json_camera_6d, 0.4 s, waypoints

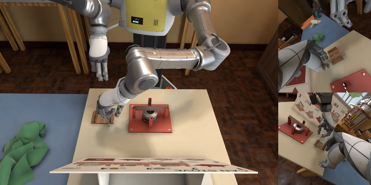R -139 -82 805, -1 69 72, -1 72 -69, 45, tips 14 20 134, 26 82 135, 7 82 135, -11 43 71. L -99 80 739, -1 68 73, 100 -3 4, 15, tips 16 -35 135, 25 -66 135, 7 -66 135, -11 -43 72. Camera 667, 2 -68 -73
{"right": {"position": [-0.139, -0.082, 0.805], "rotation": [1.000, 0.020, 0.000, -0.014, 0.721, -0.693], "gripper": 0.045, "thumb": [0.014, 0.020, 0.134], "index": [0.026, 0.082, 0.135], "middle": [0.007, 0.082, 0.135], "ring": [-0.011, 0.043, 0.071]}, "left": {"position": [-0.099, 0.080, 0.739], "rotation": [-0.052, -0.733, 0.679, 0.999, -0.032, 0.041], "gripper": 0.015, "thumb": [0.016, -0.035, 0.135], "index": [0.025, -0.066, 0.135], "middle": [0.007, -0.066, 0.135], "ring": [-0.011, -0.043, 0.072]}}

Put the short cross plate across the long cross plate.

{"right": {"position": [-0.143, -0.083, 0.808], "rotation": [1.000, 0.025, 0.005, -0.015, 0.730, -0.683], "gripper": 0.045, "thumb": [0.014, 0.020, 0.134], "index": [0.026, 0.082, 0.136], "middle": [0.007, 0.082, 0.135], "ring": [-0.011, 0.044, 0.071]}, "left": {"position": [-0.118, 0.081, 0.753], "rotation": [-0.004, -0.734, 0.679, 1.000, 0.007, 0.013], "gripper": 0.015, "thumb": [0.016, -0.035, 0.135], "index": [0.025, -0.067, 0.135], "middle": [0.007, -0.066, 0.135], "ring": [-0.011, -0.043, 0.072]}}
